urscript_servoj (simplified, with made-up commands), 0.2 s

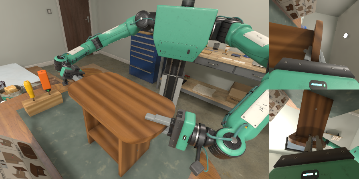R joints 18 62 -22 87 -39 65 67, 578 -372 413, 29 93 -21, -89 18 -41, 13. L joints 84 24 -113 58 25 59 -29, 741 15 471, 3 -100 0, 0 0 100, 18. Torso joints 812. Base. Camera 1054 76 772, -80 -29 -53, -38 92 6
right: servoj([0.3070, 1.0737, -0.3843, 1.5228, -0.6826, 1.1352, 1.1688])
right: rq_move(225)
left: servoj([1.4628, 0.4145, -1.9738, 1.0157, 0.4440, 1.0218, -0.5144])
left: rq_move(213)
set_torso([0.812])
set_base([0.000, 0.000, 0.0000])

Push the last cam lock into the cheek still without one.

right: servoj([0.3270, 1.0412, -0.4024, 1.5107, -0.5674, 1.1111, 1.3666])
right: rq_move(234)
left: servoj([1.4543, 0.4098, -1.9738, 1.0070, 0.4440, 1.0265, -0.5167])
left: rq_move(255)
set_base([0.000, 0.000, -0.0005])
